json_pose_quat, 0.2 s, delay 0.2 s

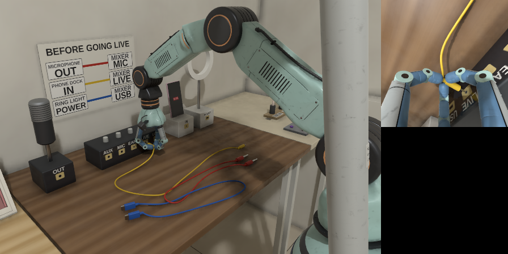R 565 14 30, -6 0 -100, 100 1 -6, 8, tips 0 -12 132, 10 5 132, -11 5 132. Base. Camera -166 620 493, 63 -68 -38, -73 -68 0
{"arm": {"position": [0.565, 0.014, 0.030], "rotation": [0.023, -0.703, -0.710, 0.022], "gripper": 0.008, "thumb": [0.000, -0.012, 0.132], "index": [0.010, 0.005, 0.132], "middle": [-0.011, 0.005, 0.132]}, "base": [0.000, 0.000, 0.000]}

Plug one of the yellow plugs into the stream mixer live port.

{"arm": {"position": [0.577, 0.015, 0.033], "rotation": [-0.006, -0.704, -0.710, -0.006], "gripper": 0.000, "thumb": [0.000, -0.006, 0.127], "index": [0.001, 0.000, 0.125], "middle": [-0.001, 0.001, 0.125]}}
